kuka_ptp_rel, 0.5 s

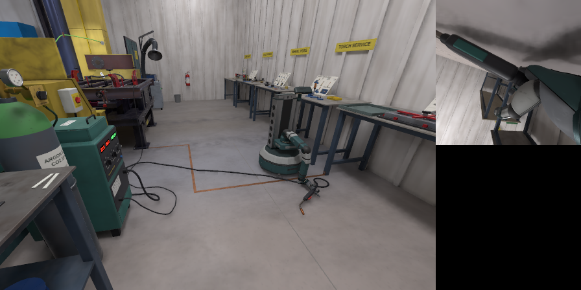R joints -5 96 86 -95 -157, 650 22 108, 79 -17 59, 60 36 -71, 75, tips 15 13 124, 25 135 106, 4 71 127. Torso joints 21. Base. Camera 1886 -1323 1296, -89 21 -41, 24 97 0

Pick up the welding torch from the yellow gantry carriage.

PTP_REL {A1 -1.63, A2 1.20, A3 -9.87, A4 8.83, A5 -1.12}
GRIP(74.6)
